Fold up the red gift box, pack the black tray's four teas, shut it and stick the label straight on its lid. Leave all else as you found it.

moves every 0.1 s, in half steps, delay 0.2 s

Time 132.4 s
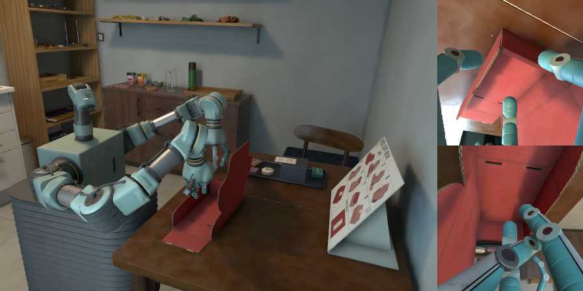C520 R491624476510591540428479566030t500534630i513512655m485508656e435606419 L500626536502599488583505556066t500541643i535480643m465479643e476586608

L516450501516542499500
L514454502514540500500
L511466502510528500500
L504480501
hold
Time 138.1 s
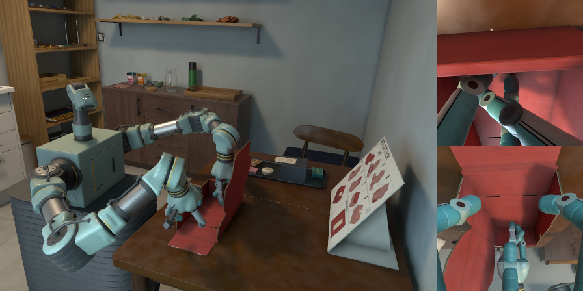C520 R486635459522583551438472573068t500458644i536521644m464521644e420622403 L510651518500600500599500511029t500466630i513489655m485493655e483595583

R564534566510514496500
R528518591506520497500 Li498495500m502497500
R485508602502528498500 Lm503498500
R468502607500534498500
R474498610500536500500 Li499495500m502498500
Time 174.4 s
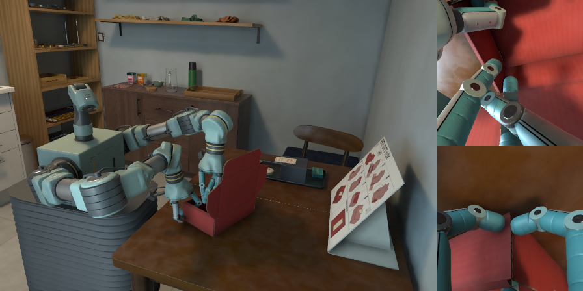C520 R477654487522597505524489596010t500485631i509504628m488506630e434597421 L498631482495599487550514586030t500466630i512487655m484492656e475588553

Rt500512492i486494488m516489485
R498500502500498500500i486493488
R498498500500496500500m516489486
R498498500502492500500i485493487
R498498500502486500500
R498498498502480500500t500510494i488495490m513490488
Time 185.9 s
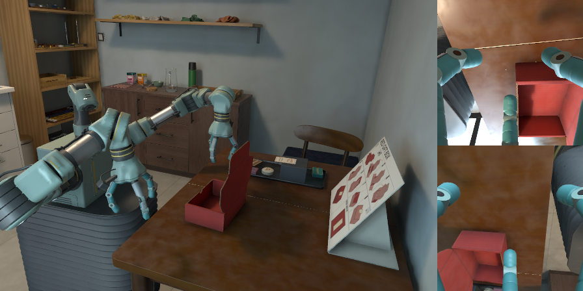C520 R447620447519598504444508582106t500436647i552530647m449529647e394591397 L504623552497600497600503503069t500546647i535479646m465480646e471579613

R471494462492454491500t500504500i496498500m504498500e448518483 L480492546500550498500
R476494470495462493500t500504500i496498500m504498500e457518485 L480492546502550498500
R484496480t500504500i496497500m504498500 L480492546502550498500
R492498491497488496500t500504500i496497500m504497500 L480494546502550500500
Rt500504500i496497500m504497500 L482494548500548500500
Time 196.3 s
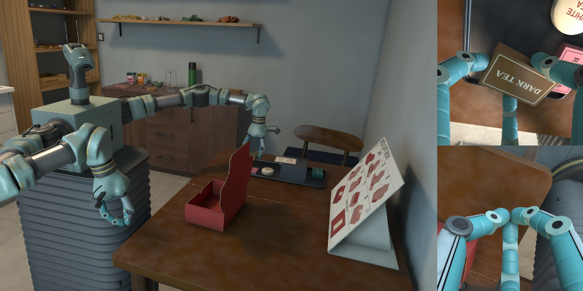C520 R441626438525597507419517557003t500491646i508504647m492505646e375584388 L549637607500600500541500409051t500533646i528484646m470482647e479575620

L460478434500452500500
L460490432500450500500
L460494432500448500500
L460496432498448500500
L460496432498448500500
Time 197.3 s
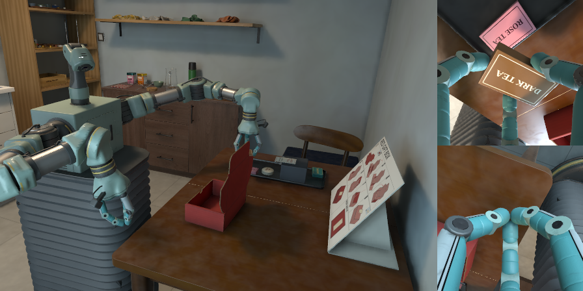C520 R441626438525597507419517557003t500491646i508504647m492505646e375584388 L535629582500600500588500453051t500533646i528484646m470482647e476568622

L460496432498450500500
L460496430498448500500
L461498430500448500500
L461498426500448500500
L462498423500448500500
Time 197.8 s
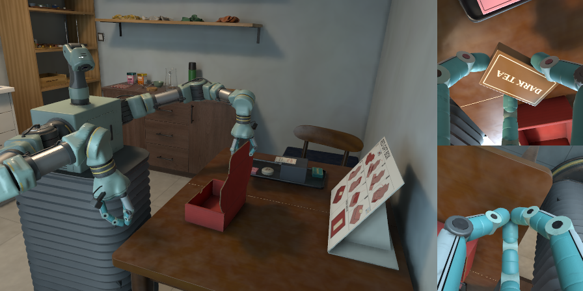C520 R441626438525597507419517557003t500491646i508504647m492505646e375584388 L528629569500600500598500482051t500534647i528484646m470483647e478568620

L462498419500448500500
L463498417500448500500
L462500411500450500500
L462500407498450500500
L461500401498450500500
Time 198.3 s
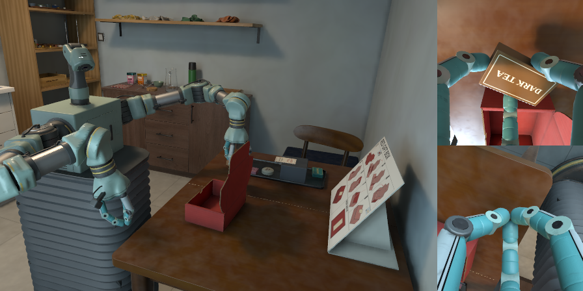C520 R441627438525597507419517557003t500491646i508504647m492505646e375584388 L521629554500600500599500517051t500534647i528484646m470483647e481569612

L462500397498450500500
L461502389500452500500
L459504381500458500500
L461504379500470500500
L461504379498482500500
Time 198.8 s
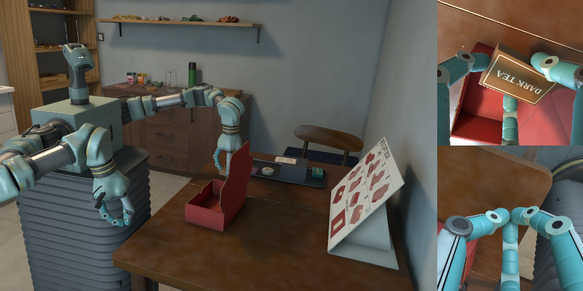C520 R441627438525597507419517557003t500491646i508504647m492505646e375584388 L513630532500600500586500551051t500534647i528484646m470483647e484570599

L463504381498490500500i492505497m511509496
L464502382
L464504382
L465504390
L474502419
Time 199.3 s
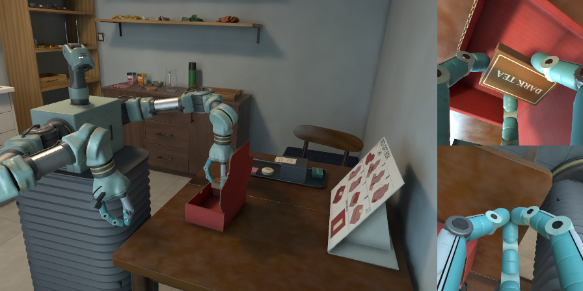C520 R441627438525597507419517557003t500491646i508504647m492505646e375584388 L506631508500600500580500560051t500534647i528484646m470483647e486572578

L484500456
L493498485
hold
hold
Li493505498
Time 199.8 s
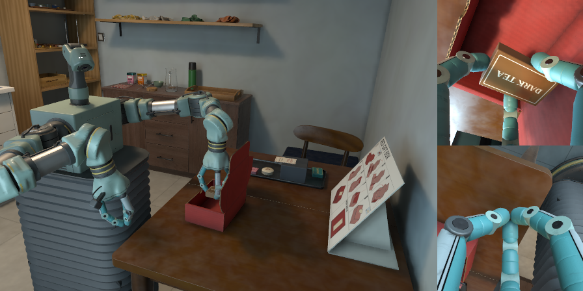C520 R441627438525597507419517557003t500491646i508504647m492505646e376584388 L502632495500600500580500560051t500534647i528484646m470483647e484573564

L498502500
L501530496489500504500
L505560493481500507500
L507584493479500508500
L506588497485500507500
L502574498490500504500
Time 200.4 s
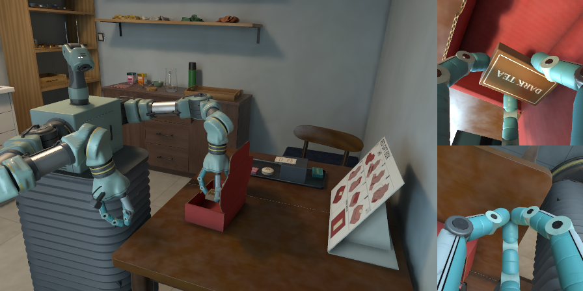C520 R441627438525597507419517557003t500491646i508504647m492505646e376584388 L502636494498600496580504560051t500534647i528484646m470483647e485577565

L498554500
L496530501
L496514503t500493498i495504499m509506497
Lt500498499i498501499m503502499
Lt500501500i501500500m499500500
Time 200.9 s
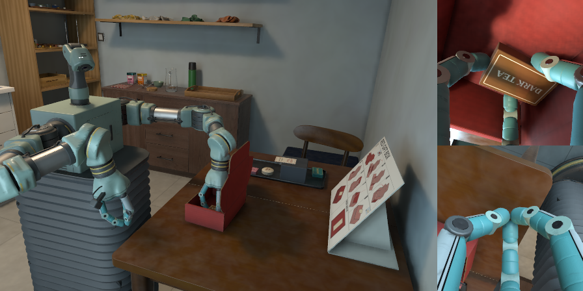C520 R441627438525597507419517557003t500491646i508504647m492505646e375584388 L503650493495599489580511560051t500534647i528484646m470483647e486588568

Lt500502500i502499500m498499500
Lt500503500i503498500m497499500
hold
hold
Li501499500m500499500
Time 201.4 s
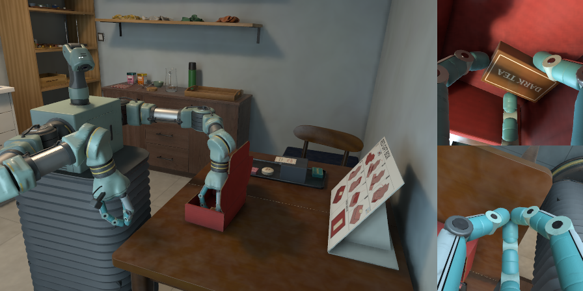C520 R441627438525597507419517557003t500491646i508504647m492505646e376584388 L503651493495599489579511560056t500537647i530483646m468482647e486589568

Li501499500m501500500
hold
L498492502
L499468506502500498500
L499436508506500497500
L496400511515500493500
L493384517521500490500t500504500i504498500m496498500
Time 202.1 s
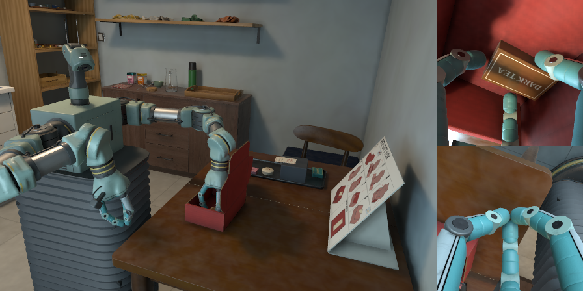C520 R441627438525597507419517557003t500491646i508504647m492505646e376584388 L503650493495599489579511560060t500538647i532481646m467481647e486588568

L503404552519500493500t500505500i505497500m496497500
L516438593
L530468629506500499500
L537484644502500500500
L540488647
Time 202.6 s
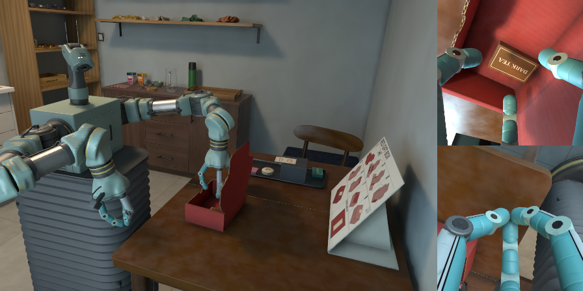C520 R440627438525597507419517557003t500491646i508504647m492505646e376584388 L503632500500600499580501560068t500542647i536479646m464479647e485573569

L541490645m499500500
L545490642
L549494642
L553494641500498500500
L555494641
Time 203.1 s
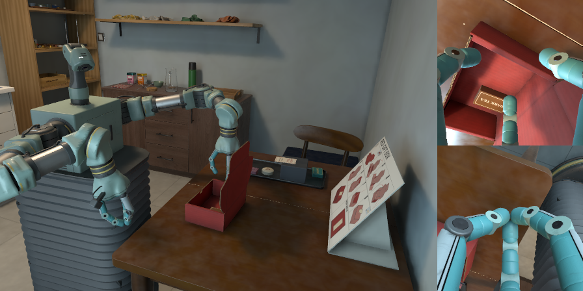C520 R441627438525597507419517557003t500491646i508504647m492505646e375584388 L513630530500600500580500560070t500543647i537479646m463479647e485570593

L557494640
L557496640502498500500
L557496640
L557496640
L556496638500498500500
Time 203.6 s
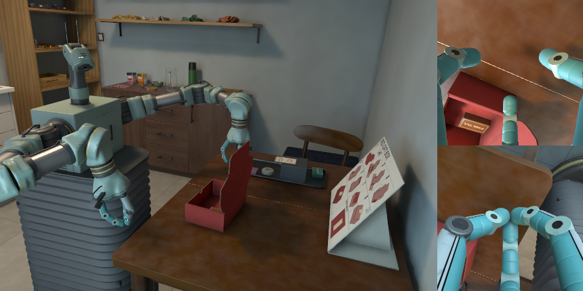C520 R441627438525597507419517557003t500491646i508504647m492505646e375584388 L524629557500600500579500561070t500543647i537479646m463479647e481570612

L556504635
L546532612
L535558585
L519556552
L509536527
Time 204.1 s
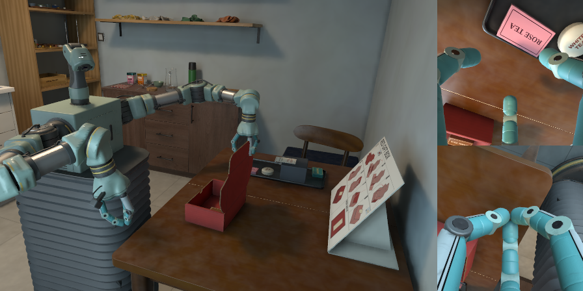C520 R441626438525597507419517557003t500491646i508504647m492505646e375584388 L534630581500600500579501562070t500543647i537479646m463479647e477571623

hold
hold
hold
hold
L498520502500498500500t500501500i501499500m499499500
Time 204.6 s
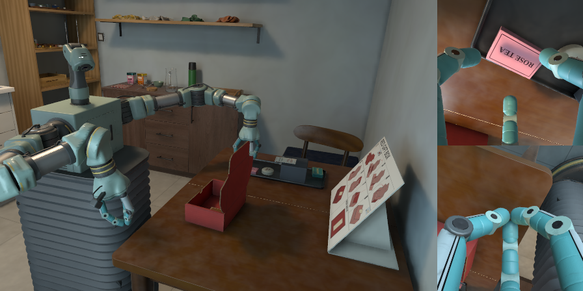C520 R441626438525597507419517557003t500491646i508504647m492505646e375584388 L537638587500600500579500562070t500543647i537479646m463479647e477575625

L498540502
L499554504500496500500
L499554504
L498548502
L498538500
L498526500
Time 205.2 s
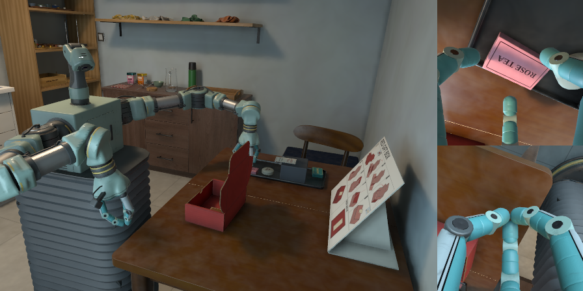C520 R441626438525597507419517557003t500491646i508504647m492505646e375584388 L537645588500600500577500563071t500544647i538478646m462478647e477579625

L498512500500500498500
hold
hold
hold
Lt500496500i497502500m504502500
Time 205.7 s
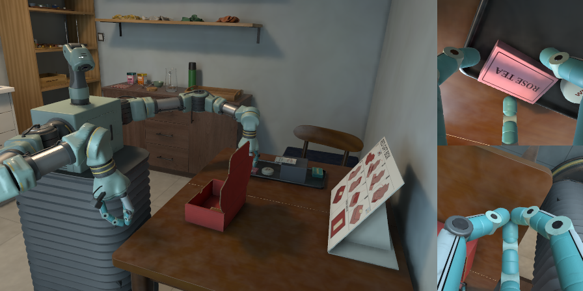C520 R441626438525597507419517557003t500491646i508504647m492505646e375584388 L537650588500600500577500563072t500544647i538478646m462478647e477583625

Lt500495500i496503500
Lt500495500m504503500
Lt500495500i496502500m504503500
Lt500495500i496502500m504503500
Lt500495500i496502500m501501500
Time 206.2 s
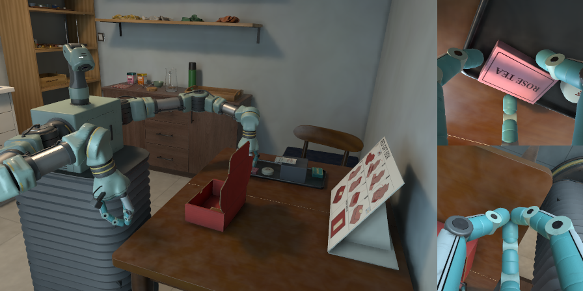C520 R441626438525597507419517557003t500491646i508504647m492505646e375584388 L537650588500600500577500563063t500539647i535480646m466480647e477583625

Lt500495500i496502500m500500499
Lt500495500i496502500m500500499
Lt500499500i496502500
Lt500498499i497502499m505503499
Lt500495498i494505498m510506498
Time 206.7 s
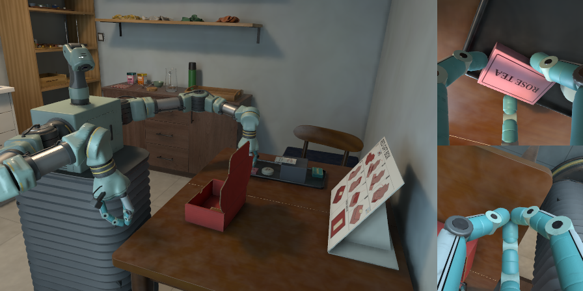C520 R441626438525597507419517557003t500491646i508504647m492505646e375584388 L537650588500600500577500563055t500532647i530482647m466480646e477583625

Lt500491497i491506497m514508497
hold
Li492504498m512509497
L498494502
L498472502
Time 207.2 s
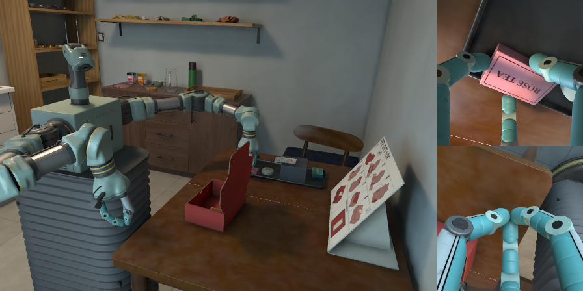C520 R441627438525597507419517557003t500491646i508504647m492505646e375584388 L537650587500600500577500563052t500532646i527484646m468480646e477583625

L498442502
L497406496
L492386487
L480396455m509509497
L467420425
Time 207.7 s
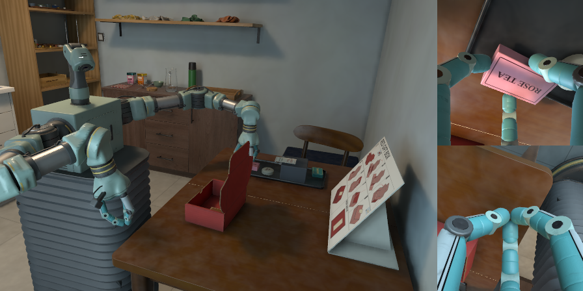C520 R441626438525597507419517557003t500491646i508504647m492505646e375584388 L537644588500600500577500563050t500531646i526484646m469481646e477579625

L454454396502502500500
L447478381
L444492374500504500500
L441498372
L441500372
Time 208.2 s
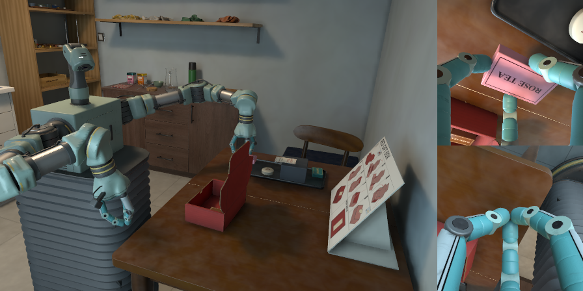C520 R441626438525597507419517557003t500491646i508504647m492505646e375584388 L531630574501600501578499563049t500531646i526484646m468482646e478571621

L441500372i495503498m509510497
L443500372500502500500
L443500372
L446500373500504502500
L450500377
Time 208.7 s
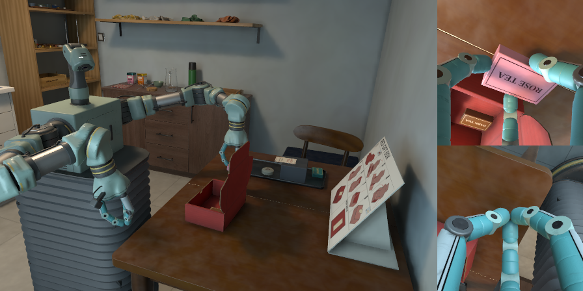C520 R441627438525597507419517557003t500491646i508504647m492505646e375584388 L519630546501600501579499562049t500532646i525484646m468482646e482570608

L457502380498502500500
L464502382i497503499
L470504385
L475504393
L482502422
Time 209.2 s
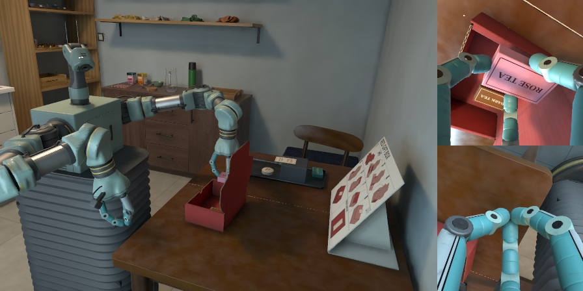C520 R441627438525597507419517557003t500491646i508504647m492505646e375584388 L510631522500600501580499561050t500532646i525485645m468482646e486571590

L490500455
Li497503499m511509496
hold
hold
hold
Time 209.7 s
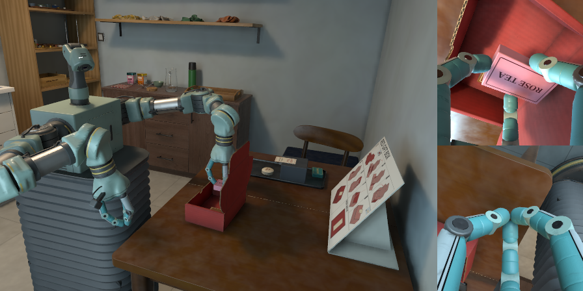C520 R441627438525597507419517557003t500491646i508504647m492505646e376584388 L508631509500600500579499561050t500532646i526485646m468482646e486572576

L503530504511500496500
L507562505521500492500
L509588505523500490500
L507590503i497502499m509510497
L503574504507500495500
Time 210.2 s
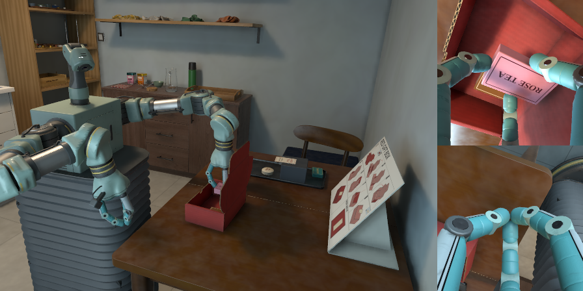C520 R441626438525597507419517557003t500491646i508504647m492505646e375584388 L508635509502600504580496561049t500532646i526485646m469482646e486573574

L501556504
L498532502
L498514502500500500500t500494498i498502499m507507497
L498502500t500498500i499501500m502503500
L498498502t500501500i501500500m499500500
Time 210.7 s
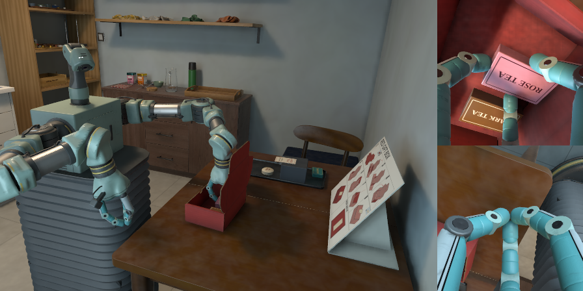C520 R441627438525597507419517557003t500491646i508504647m492505646e376584388 L510650510505599511579489560050t500532646i526485646m468482646e486580570

Lt500502500i502499500m498499500
Lt500503500i503498500m497498500
Lm498499500
hold
Lt500502500i503498500m501500500
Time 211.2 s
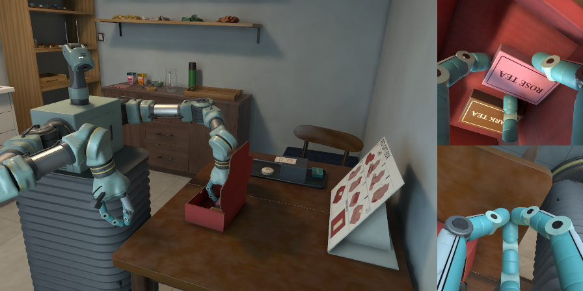C520 R441627438525597507419517557003t500491646i508504647m492505646e375584388 L510650510505599511579489560055t500535646i529484646m466481646e486581570

Lm502501500
hold
L498492502i502499501m501500500
L496468501498500500500
L494436499494500503500
L489400498485500507500
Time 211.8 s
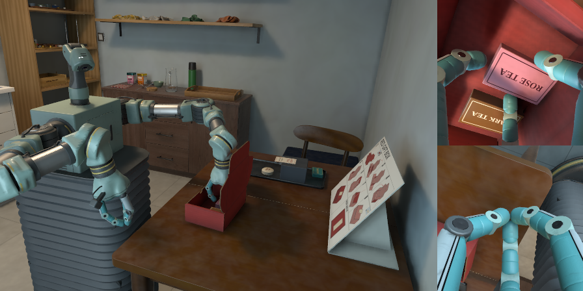C520 R441627438525597507419517557003t500491646i508504647m492505646e376584388 L510650510505599512579489560059t500537647i532482646m467481646e486581570

L489384508477500508500t500504500i503498500m497498500
L496404549481500507500
L506438592487498504500t500504500
L508468627494492503500m498499500
L504482641498484502500
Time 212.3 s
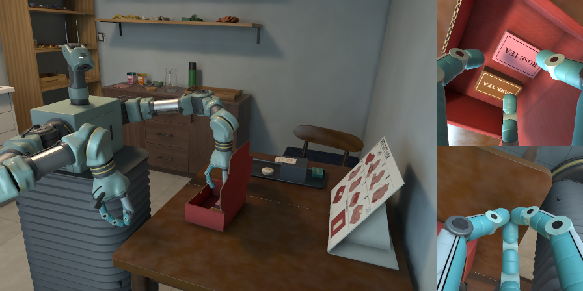C520 R441627438525597507419517557003t500491646i508504647m492505646e376584388 L508634510502600502579497561064t500540647i535480647m465480646e486572576

L490486644500474502500
L480488641500466500500
L469490637500458500500
L467490636500454500500
L464490634500452500500
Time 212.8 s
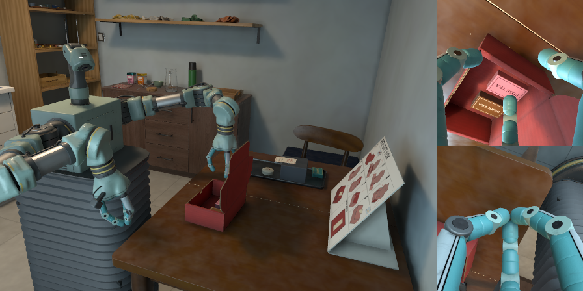C520 R441627438525597507419517557003t500491646i508504647m492505646e375584388 L509630533500600500574500568067t500542646i536479647m464479646e484570602

L464488634500450502500
L462488634500450502500
L462488634500450502500
L462488634502450500500
L462488634502452500500
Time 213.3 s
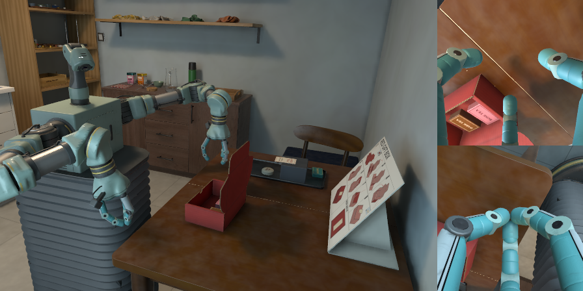C520 R441627438525597507419517557003t500491646i508504647m492505646e375584388 L502628562500600500546500589067t500542646i536479647m464479646e475572627

L462490632502452500500
L462490632500452502500
L462490632500450502500
L462488632500450502500
L462488632500450500500
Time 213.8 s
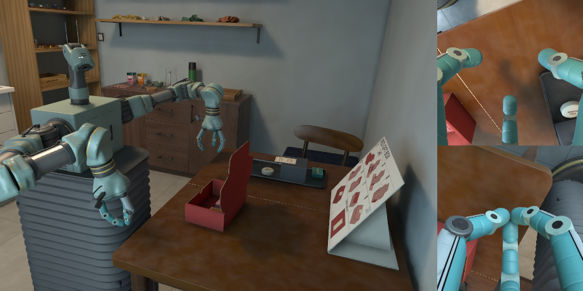C520 R441626438525597507419517557003t500491646i508504647m492505646e375584388 L496626588501600500515500599067t500542646i536479647m464479646e459575648

L463490626502454500500
L471492592502466500500
hold
L493496519
hold
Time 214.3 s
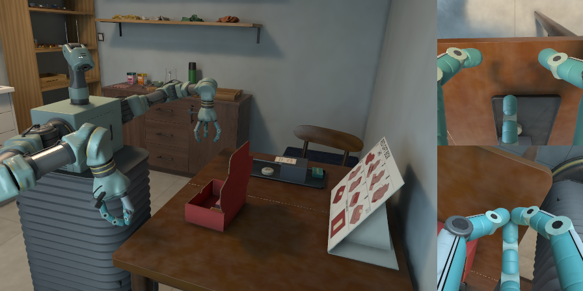C520 R441626439525597507419517557003t500491646i508504647m492505646e375584388 L489624613500600500483500598067t500542647i536479647m464479646e441580663

hold
hold
hold
B499504495
B497512486
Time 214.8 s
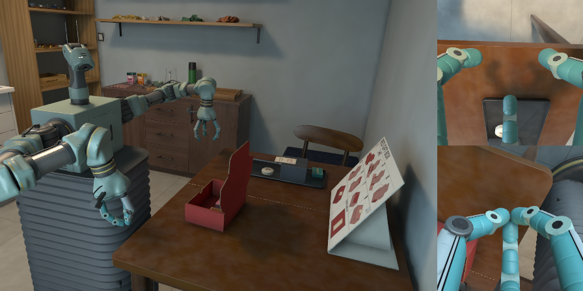C520 R441626438525597507419517557003t500491646i508504647m492505646e376584388 L488624616500600501479499598067t500542646i536479647m464479646e440581664

B494521474
B492529464
B490537454
B489545445
B488552437
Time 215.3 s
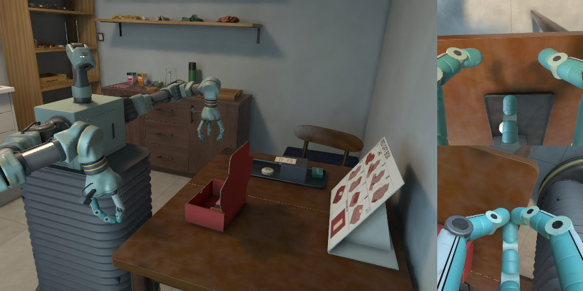C520 R433627443525597505424517563003t500491646i508504647m492505646e366584395 L494624615500600501487499599067t500542646i536479647m464479646e448581667

B487557431
B486562425
B486566420
B486569416
B485570415
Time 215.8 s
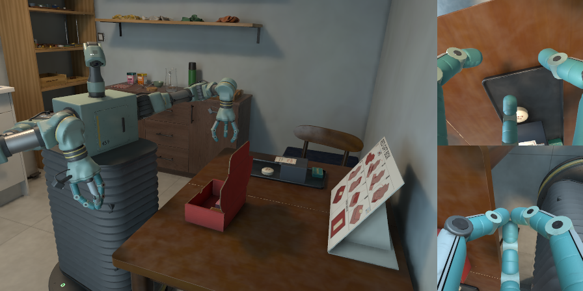C520 R414627457526597499439517577003t500491646i508504647m492505646e338584428 L511624613500600501508499600067t500542646i536479647m464479646e478580674

B485570415
B485568417
B486566419
B486563423
B487559428
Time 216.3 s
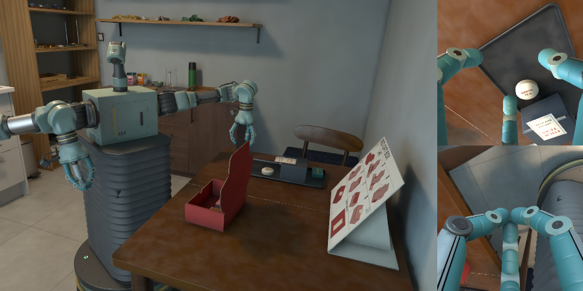C520 R395626485525597492465517592003t500491646i508504647m492505646e312584479 L533624605500600501538499593067t500542646i536479647m464479646e520580671

B488554435
B489547442
B490540451
B492532460
B494524471
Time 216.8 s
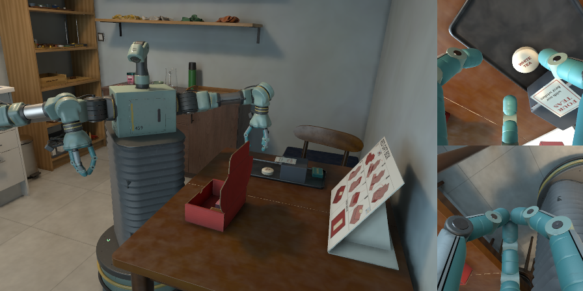C520 R385626513521597485490517598003t500491646i508504647m492505646e304584525 L550624592500600501561499579067t500542646i536479647m464479646e552580661

B496515481
hold
hold
hold
hold
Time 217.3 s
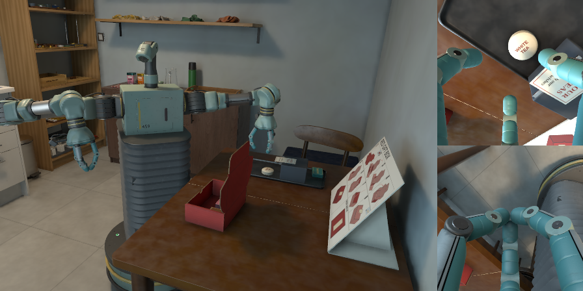C520 R383626521520597484498517599003t500491646i508504647m492505646e303584543 L554624587500600501567499574067t500542646i536479647m464479646e564580654

hold
hold
hold
hold
hold
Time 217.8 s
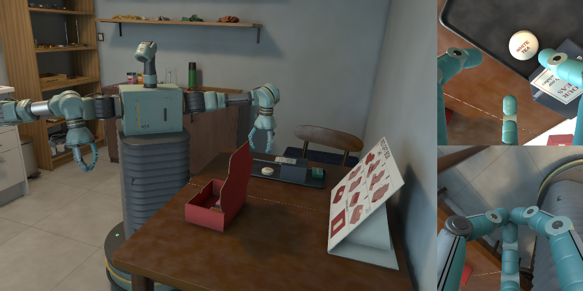C520 R383626521520597484498517599003t500491646i508504647m492505646e303584543 L554624587501600500567499575067t500542646i536479647m464479646e564580655

L503536506500506500500t500501500i501499500
L508572509500510500500
L514602510500512502500
L519604507498510502500m499500500
L527594502498508500500i501500500
L530580497
